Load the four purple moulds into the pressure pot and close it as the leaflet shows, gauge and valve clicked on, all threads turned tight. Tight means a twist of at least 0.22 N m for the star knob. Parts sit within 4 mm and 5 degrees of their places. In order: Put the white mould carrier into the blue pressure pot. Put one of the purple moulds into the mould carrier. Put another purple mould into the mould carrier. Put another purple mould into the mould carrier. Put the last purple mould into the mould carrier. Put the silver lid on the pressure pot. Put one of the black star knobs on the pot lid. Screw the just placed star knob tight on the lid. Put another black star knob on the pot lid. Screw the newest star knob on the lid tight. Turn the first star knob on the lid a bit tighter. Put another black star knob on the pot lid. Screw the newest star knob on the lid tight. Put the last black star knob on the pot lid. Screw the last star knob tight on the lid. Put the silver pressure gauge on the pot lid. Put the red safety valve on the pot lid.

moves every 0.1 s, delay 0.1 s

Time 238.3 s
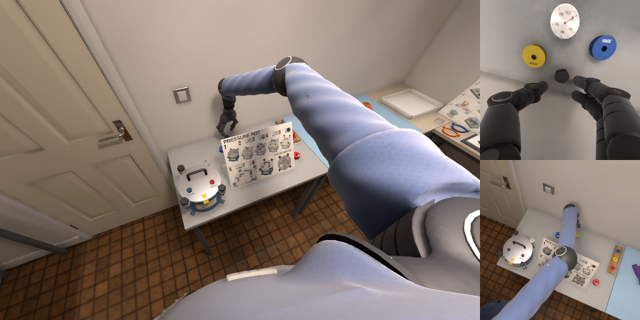C550 R478709488492599511420500441044t500467676i515533678m485533678e539571396 E481550

R497529499501505500500
R498525499
R500517500
R499507499
hold
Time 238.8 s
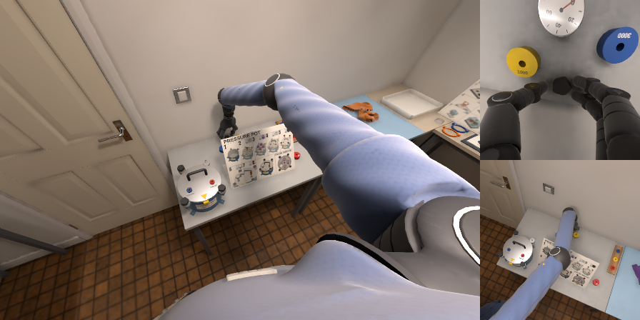C550 R477721489492599511417500444044t500467676i515533678m485533678e533581393 E481550

hold
hold
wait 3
R501498497
hold
hold
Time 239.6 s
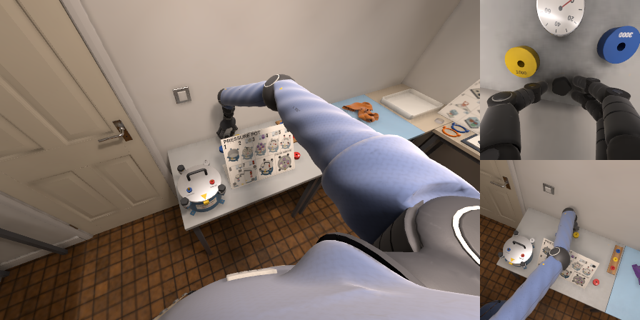C550 R477721489492599512417500444044t500467676i515533678m485533678e534581394 E481550

hold
Rt500507500i500492500m500493500
Rt500511500i500488500m500489500
Rt500511500i500488500m500489500
Rt500502500i500498500m500499500
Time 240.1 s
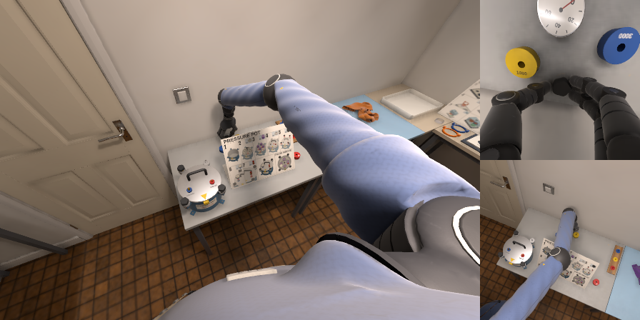C550 R477721489492599512417500444029t500474676i515525678m485526678e534581393 E481550

Rt500511496i500492497m500493498
Rt500522490i500483493m500484494
Rt500528487i500478491m500478492
Ri500478491m500478492
Rt500527488i500477491m500477491
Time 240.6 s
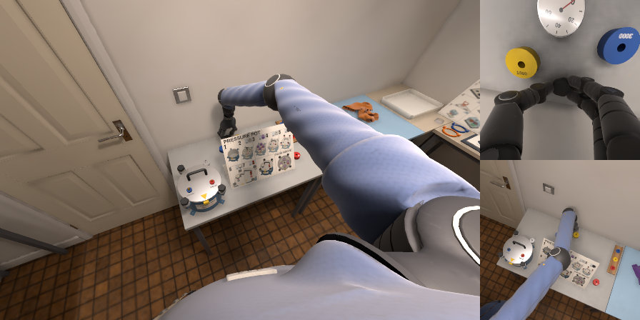C550 R477721489492599512417500444023t500478675i515523677m485524677e533581393 E481550

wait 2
R499490496
R499481492
R498470484501496500500
R497466474502490501500
R494463469505477501500
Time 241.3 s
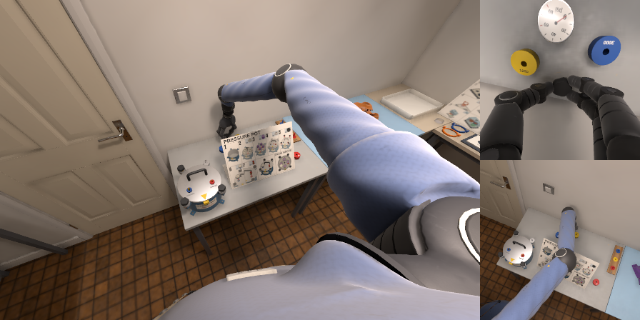C550 R476711483491599514421501439023t500478675i515523677m485524677e546570396 E481550

R494466467508465500500
R494471469509458499500
R495476472508455498500e530480500
R495478473508454497500e523484499
R496479474508454496500e515477499
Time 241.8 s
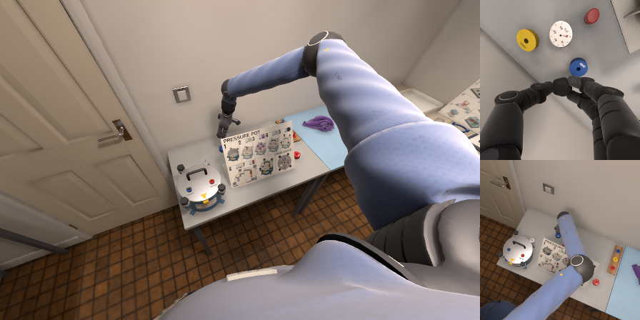C550 R473695468481597518483515403023t500478675i515523677m485524677e564551397 E481550

R495476475508455495500e507476499
R494481472507455493500e507492499
R494480474506455492500e506497499
R495478475505455491500e501492499
R494479474504455490500e492488500
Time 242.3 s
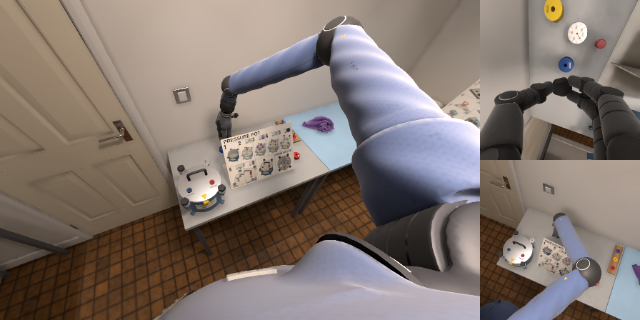C550 R471686455480597514562523425023t500478675i515523677m485524677e569542397 E481550

R493479473503455490500e489486500
R492481472503456490500e484487501
R492484471504456490500e485488500
R492484472503456490500e478485500
R492487470501455489500e477490500
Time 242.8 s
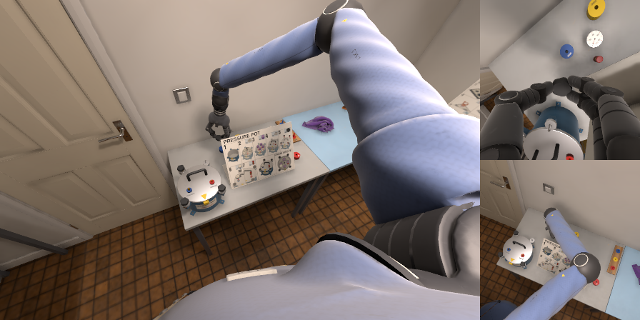C550 R467678441489599507599511496023t500478675i515523677m485524677e563534396 E481550

R490486471500456489500e471488500
R490490470498456489500e466487499
R489491471497456490500e467492499
R488493469496456491500e466493498
R488495466495456491500
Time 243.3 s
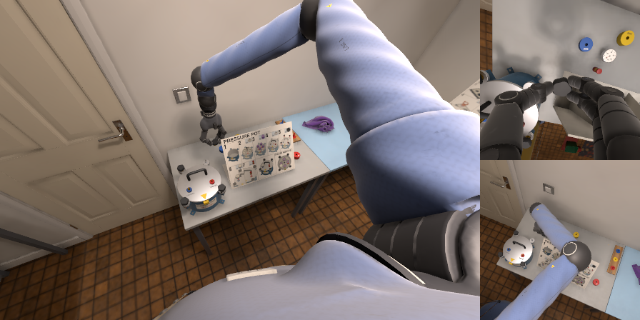C550 R464673428502600502577497564023t500478675i515523677m485524677e552528396 E481550

R486497463494458492500
R484503461494466494500
R485509462495476496500
R488513474497487498500
R492513486
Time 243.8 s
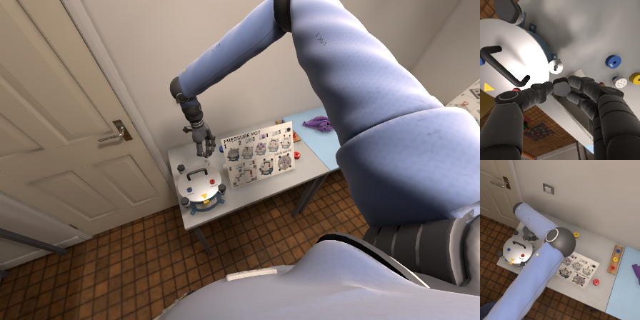C550 R457676409513599497525499597023t500478675i515523677m485524677e532523394 E481550

R497509494
R499502498
R499498499
hold
hold
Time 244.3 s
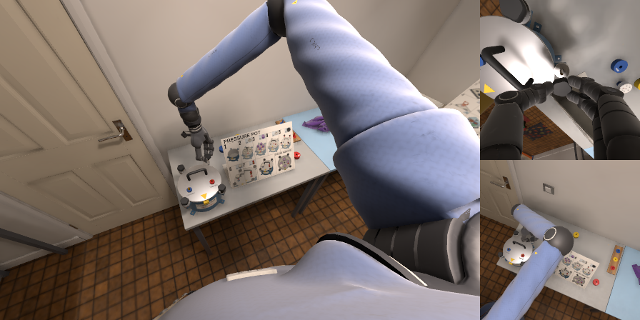C550 R455678407513599497524500597023t500478675i515523677m485524677e530525394 E481550

Rt500526489m500477491
hold
R499499500
hold
hold
hold
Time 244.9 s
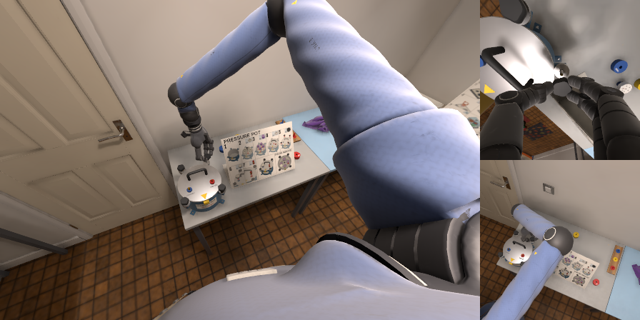C550 R455679407513599497524500597023t500478675i515523677m485524677e530525394 E481550

R496499499
R493500500
R492502500
R494503500
R497502500
R499500499
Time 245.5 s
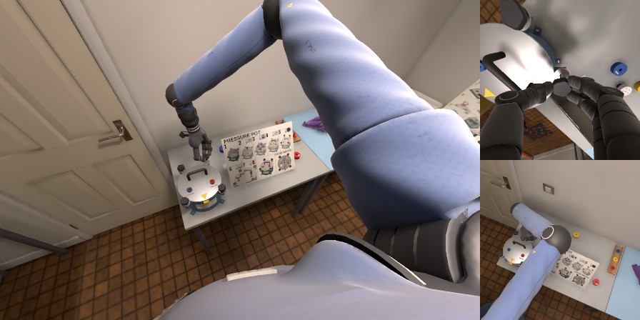C550 R453680408513599497524500597023t500478675i515523677m485524677e527527394 E481550

hold
hold
R499499499
R499501499
R499503499
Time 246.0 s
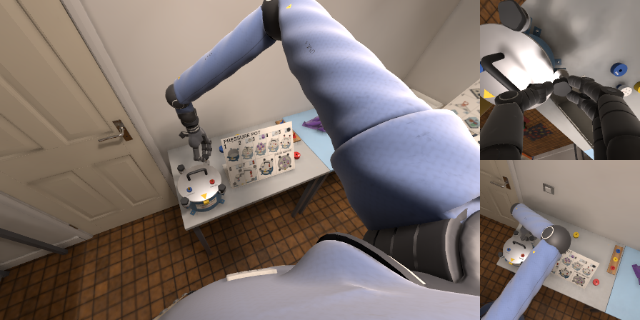C550 R453680408513599497524500597023t500478675i515523677m485524677e527527394 E481550

R499505498
R500505498
R500505499
R499504499
R499504499
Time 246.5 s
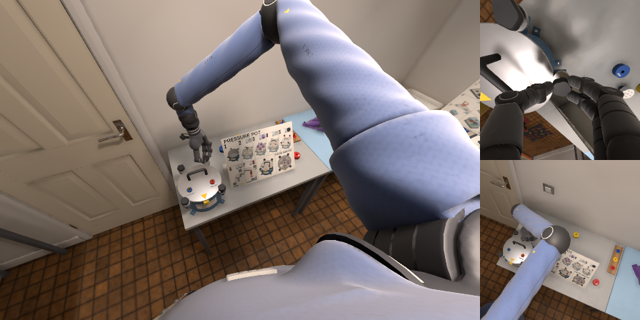C550 R453684408513599497524500597023t500478675i515523677m485524677e526529394 E481550

R500504499
R500504499
R500504498
R500504499
R500505499
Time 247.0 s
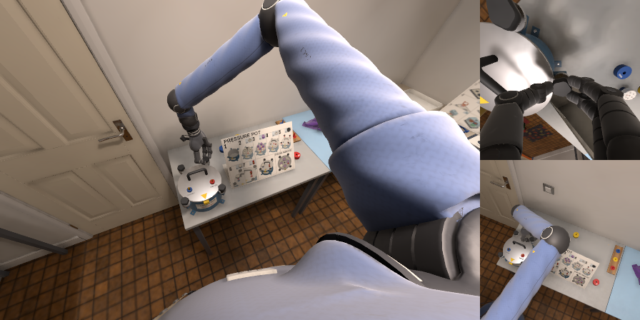C550 R452686408513599497525500597023t500477676i515522677m485523677e526531394 E481550

R500499499
hold
hold
hold
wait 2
R501500498502500507500
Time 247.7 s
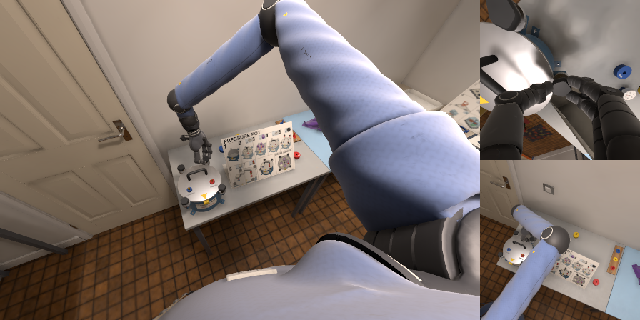C550 R452685408513599497525500597023t500477676i515522677m485523677e526531394 E481550

R502499498504503513500t500525489i500480492m500479492
R503499499504522511500t500524490i500481493m500480493
R501499499502542505500t500523490m500481493
R499499499500552501500t500522491i500482494m500482494
R498499499500553500500t500521491m500483494
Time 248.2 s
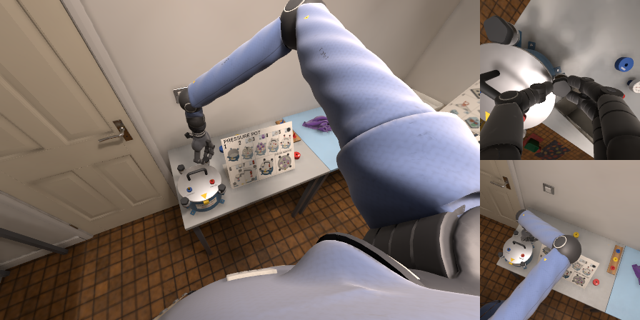C550 R452685408500600500552500585023t500477676i515522678m485522677e540535397 E481550

R499499499500542501500
R500499499500528501500t500520492i500483493e505511501
R500499499500520500500m500484494
R500499498500517500500
R500499498500517500500
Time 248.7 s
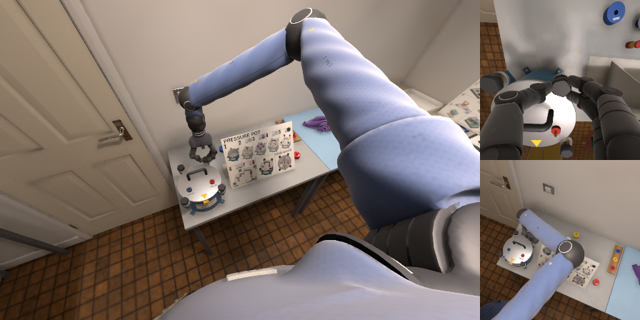C550 R452685408500600500594500534023t500477676i515522678m485522676e544541397 E481550

R500499498500517500500
R500499498501522500500
R500499499501535500500
R500499499500546500500
R500499499500550501500t500522491m500484495
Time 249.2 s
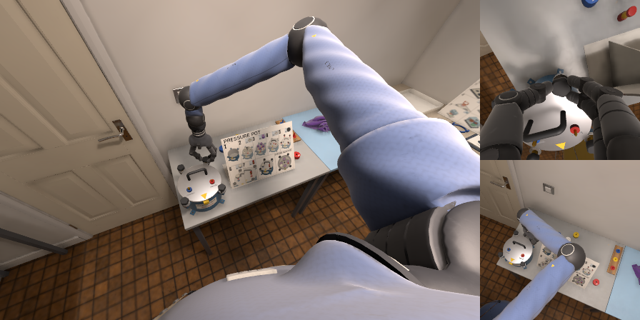C550 R452685409500600500599500484023t500477676i515522678m485522676e549549398 E481550

R500499499500551500500e507519500
R500499498500551500500
R500499498500551500500
R500500498500551500500
R500499498500551500500e502517500
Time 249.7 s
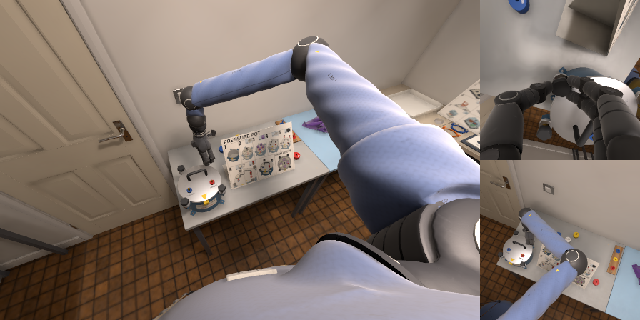C550 R452686409500600500554500416023t500477676i515522678m485522676e552558398 E481550

R500499498500551500500
R500499498500551500500
R499499498500551500500
R499499498499551499500e500515498
R499499498499551500500
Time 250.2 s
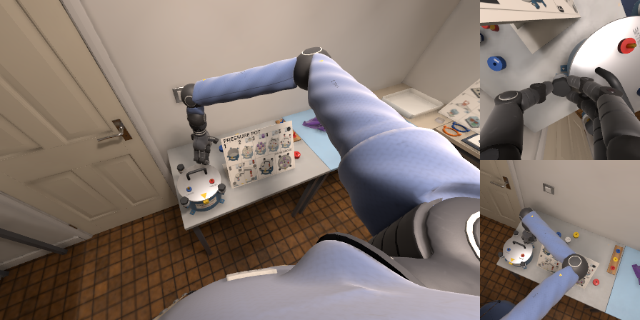C550 R453684409499600501455500410023t500477676i515522678m485522676e556566397 E481550

R499500498500551500500
R499499498500551500500
R499499498499550500500e501514498
R499499499499549500500
R499499499500549500500
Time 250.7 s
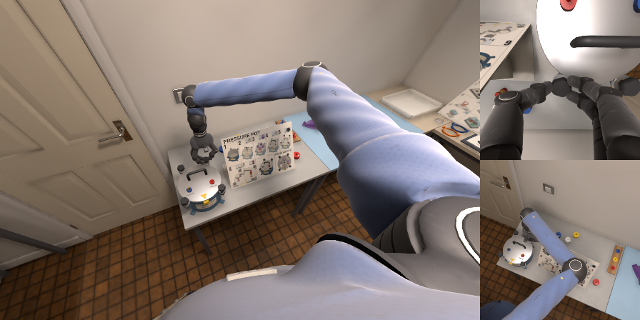C550 R453686409500600500404500473023t500477676i515522678m485523676e557573397 E481550

R499499499500549500500e500513498
R499499499500549500500
R498499499500549500500
R499499499500549501500e501511498
R499499499500549501500
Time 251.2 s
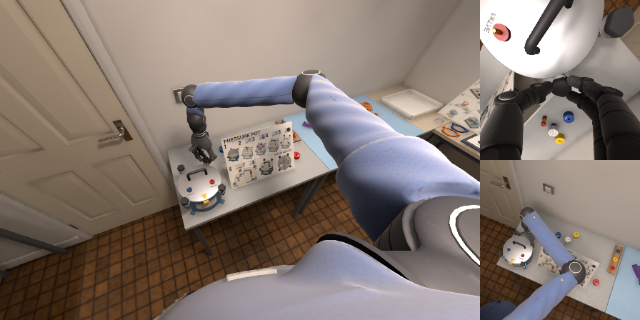C550 R453686408500600501419500558023t500477676i515522678m485523676e557580396 E481550

R499499500499548501500e501509498
R499499500499534500500
R499499500500515500500i500483493m500485495
hold
hold
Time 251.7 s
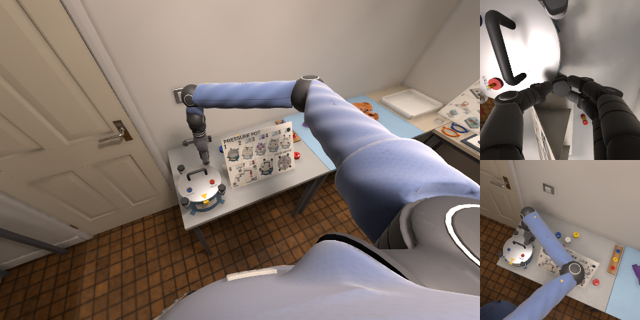C550 R453686408500600500473500596023t500477676i515522678m485522676e557583395 E481550

R500499499500500500500
hold
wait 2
Rt500516494i500487495m500489497e500496501
R500499500t500506498i500495498m500496499
Rt500499500i500501500m500501500e500490502
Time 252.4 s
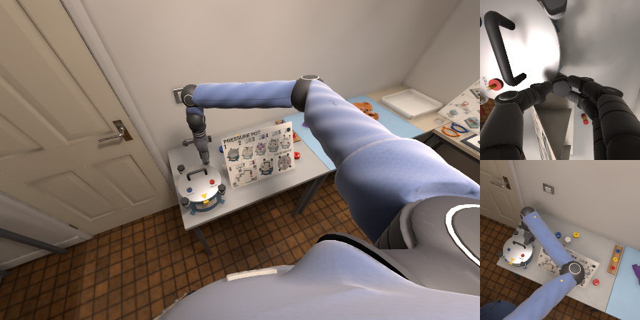C550 R453686408501600500473500596023t500477676i515522678m485523676e557582395 E481550

R500500500500498501500t500498500i500502500m500502500e501489502
R500500499501495501500t500497500i500503500m500503500e501489502
R500499499501490500500t500497500i500504500m500504500e498484503
R500498499500476500500t500493500i500510500m500508501e495478504
R499498499500462500500i500508500m500506501
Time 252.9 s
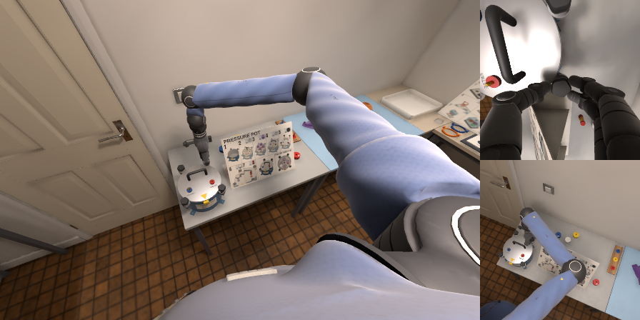C550 R453686408500600501462500592032t500472676i515526678m485527677e556573397 E481550

R500498499500454500500i500505500
R500498499500451500500m500502501e496486502
R500498499500449500500
R499498499501449500500
R500499499501449499500
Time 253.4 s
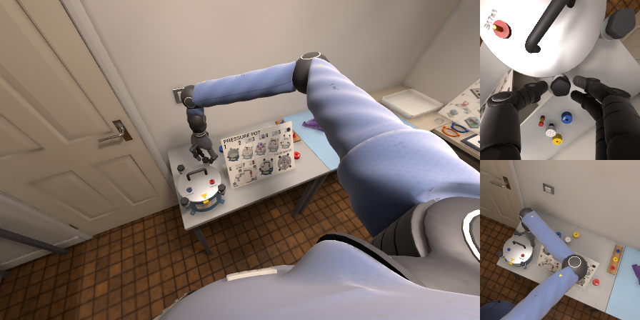C550 R453686408500600500405500531044t500466676i515533678m485532678e555565398 E481550

R499498499500449500500e495486501
R499498499500449500500
R499498499500449500500e493484501
R499499500501449499500
R499499500501449500500
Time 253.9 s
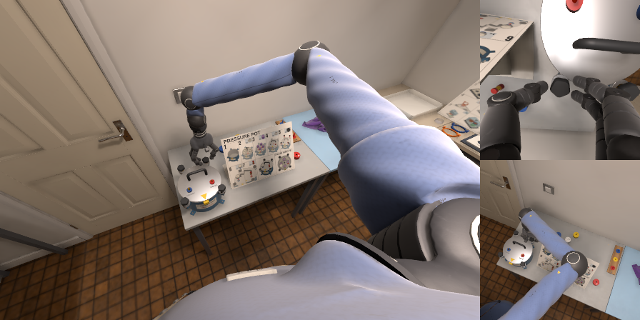C550 R453686409500600500419500441044t500466676i515533678m485532678e552557398 E481550

R499499499500449500500e492483501
R499498499500451500500e494488501
R498497499501454500500
R499499498501456500500
R499499499500453500500
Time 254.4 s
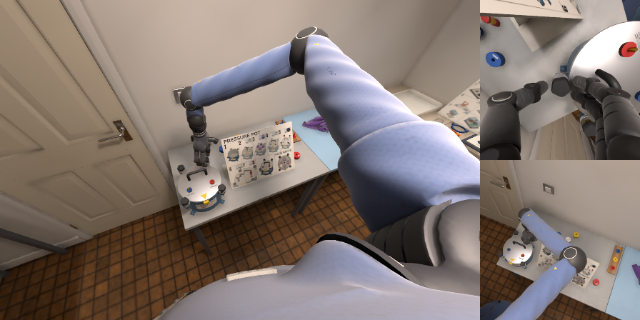C550 R453686409500600500495500400044t500466676i515533678m485532678e549549398 E481550

R499498499500451500500
R499498498501450500500
R498498498501449500500e486481498
R498498498500448500500
R499498497500449500500
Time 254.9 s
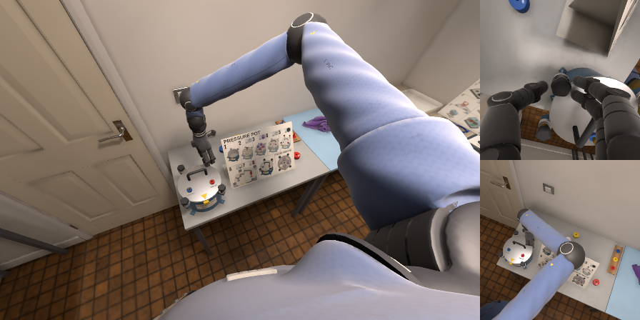C550 R452686409500600500576500435044t500466676i515533678m485532678e543539397 E481550

R500499497501449500500
R499499498501448500500
R499499498500447500500t500506500i500493500m500493500e484481496
R500498498500446500500i500496500m500496500
R500498498501453500500t500500501i500499500m500499500
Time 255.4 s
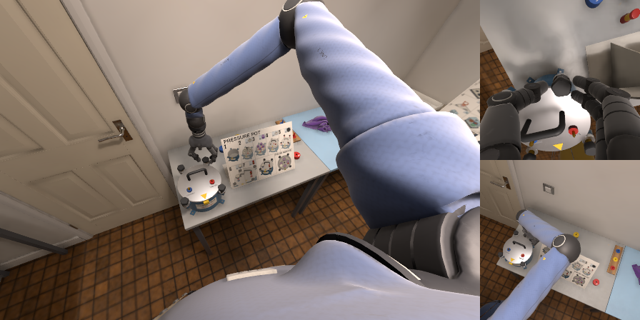C550 R452686408500600500597500525038t500469676i515530678m485530678e536529395 E481550

R500498499501474500500t500504500i500495500m500495500
Rt500505500e502506501
R500498499500501500500m500494500e509516504
R500499499500509500500t500505500i500495500m500495500e509517504
R499499499500528500500t500510496i500492497m500491497
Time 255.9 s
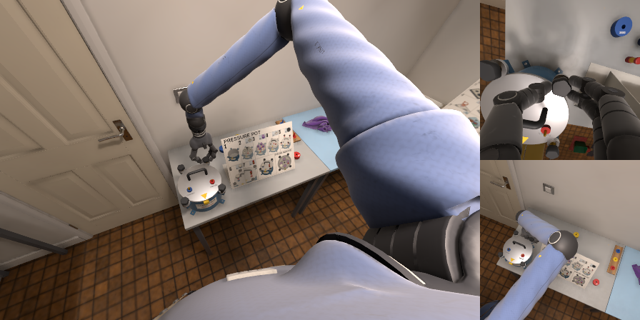C550 R453686409500600500584500554028t500474677i515525678m485525678e537529395 E481550

R499499499500546500500t500520492i500485495m500484494
R499499499499553500500t500523489i500483493m500482492
R499499499499552500500t500520491i500485494m500484494
R500499499500552500500t500521491i500484494m500483494e512523503
R500498499500552500500t500523491i500482494m500482494
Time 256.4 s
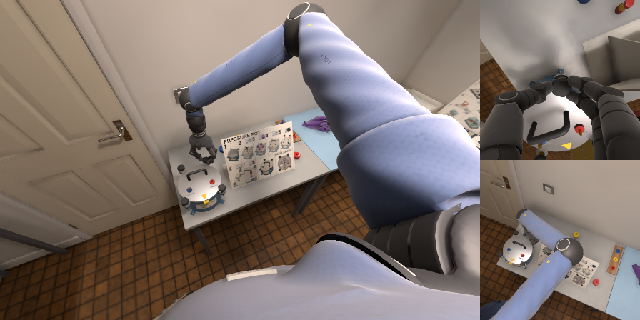C550 R452686409500600500599500483023t500477676i515522677m485522678e543539397 E481550

R500498499500552500500m500481493
R500498499500551500500e508519501
R500498499500549500500
R500498498500547500500t500522491i500483494m500483494e505513500
R500498498500545500500e503509501
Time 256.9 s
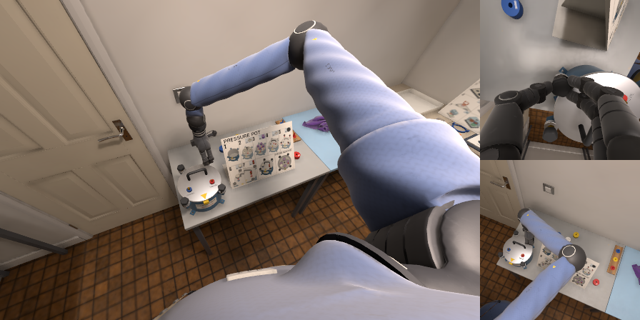C550 R452686409500600500545500411023t500477676i515522677m485522678e549549398 E481550

R500499498500546500500t500521492i500485495m500484495
R500498498500549500500
R500498498499551500500t500520492m500485495e505519500
R500499498499552500500t500520492i500486495
R500499498500552500500t500519493m500486495
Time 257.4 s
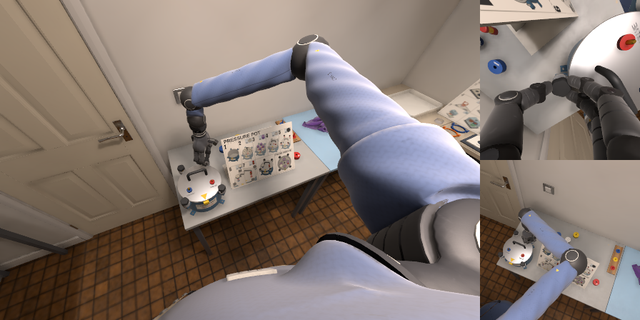C550 R453686409500600500451500413023t500476676i515522677m485522678e552558398 E481550

R500499498500552500500i500487496e505517499
R499499498500551500500t500518493
R499499498500550500500
R499499498500549500500m500487495
R499499498500549500500i500487496e504515498
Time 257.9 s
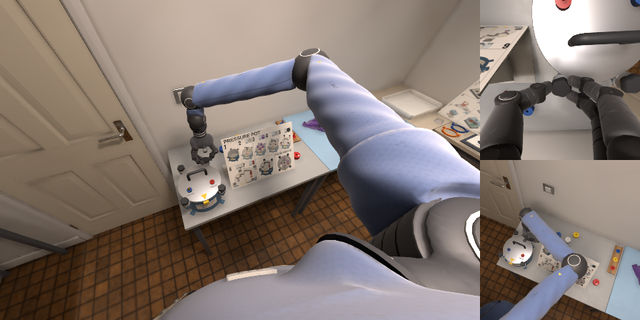C550 R453686409500600500402500479024t500476676i515522678m485522678e555565398 E481550

R499499498500550500500
R498498498500550500500
R499499498500549500500e504515498
R499499499500549501500
R498498499500549500500e502512498
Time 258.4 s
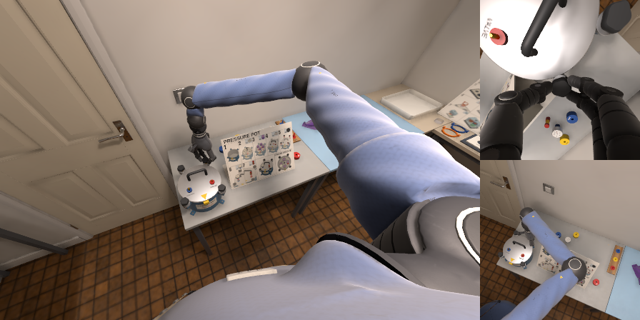C550 R453687408500600500423500564024t500476676i515522678m485522678e556573397 E481550

R498499499500545500500
R498499499500528500500
hold
hold
Rt500516494i500488496m500488496
